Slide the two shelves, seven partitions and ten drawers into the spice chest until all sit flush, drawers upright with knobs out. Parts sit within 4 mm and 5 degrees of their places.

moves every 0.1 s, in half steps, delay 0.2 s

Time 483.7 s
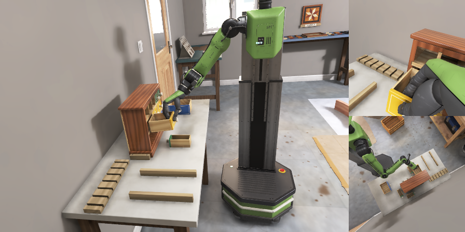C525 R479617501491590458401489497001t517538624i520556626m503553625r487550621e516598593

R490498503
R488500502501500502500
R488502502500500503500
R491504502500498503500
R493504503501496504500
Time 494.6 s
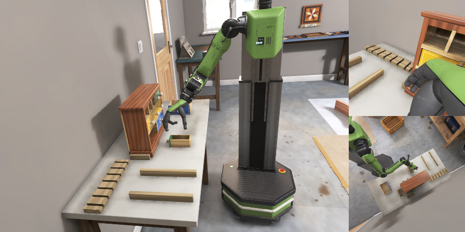C525 R483629500498591459401493490083t515498625i523597626m506595628r490540587e521602595

Rr500501495
B500500501
B500500509
B500500525
B500500543
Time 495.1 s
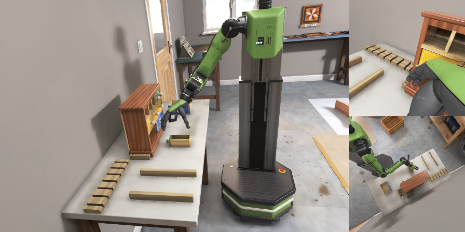C525 R483629500498591459401493490096t515488623i524606624m506606625r490540566e521602595

R502500496 B500500555
B500500561
R502498499 B500500560
B500500552
B500500537
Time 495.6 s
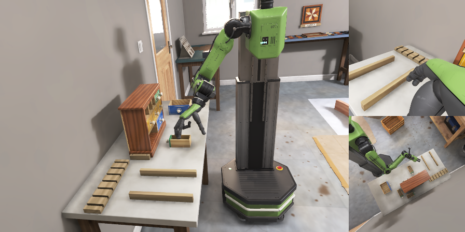C525 R503629477506591459404493472096t515488623i524606624m506606625r490540566e522602580

B500500518
R500500503
R498500504
hold
hold
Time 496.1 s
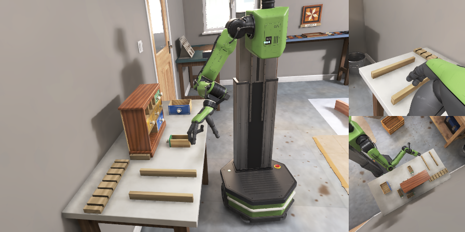C525 R514629468509591460407493463096t515488623i524606624m506606625r490540566e525602569

hold
R493506516506506501500t500505501i500489501m500494500
R485512535513514500500t500512501i500483501m500488500
R480514549516518500500t500514501i500484501m500487500
R477514554518522501500t500513500i500486500m500488500
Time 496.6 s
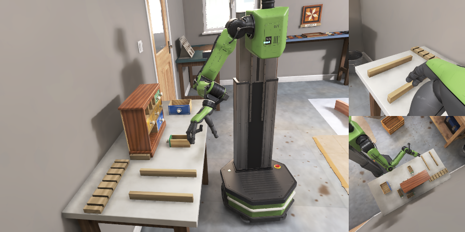C525 R513630470508592462406494466096t515490624i524600625m506603625r490540566e524602570

R476514560518524501500t500512500i500486500m500488500
R478510559520524502500t500513500i500487500m500488500
R478508562518522503500t500513500i500488500m500488500
R478506562518522503500t500511500i500488500m500488500
R480502562518524503500t500510500i500489500m500488500
